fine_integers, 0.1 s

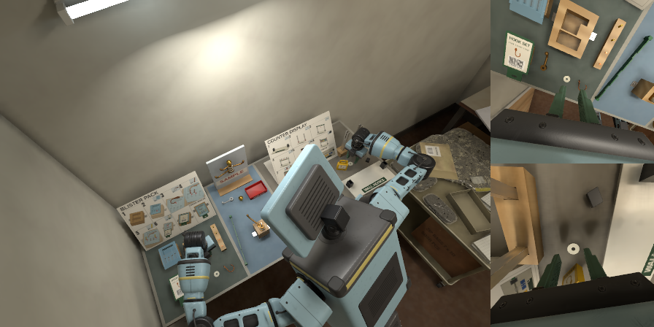R 324 -607 50, 0 0 -100, -100 5 0, 44. L 484 359 191, 1 1 -100, -14 -99 -1, 24. Base. Camera 33 381 1394, 46 -34 -82, -70 -70 -11
32425,-60699,5016,-21616,22788,13,4366,48398,35872,19144,-31218,2186,-73,2388,0,0,0

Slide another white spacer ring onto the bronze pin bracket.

32353,-60629,4116,-21620,22786,14,4366,48395,35874,19146,-31218,2185,-73,2388,4,-6,1
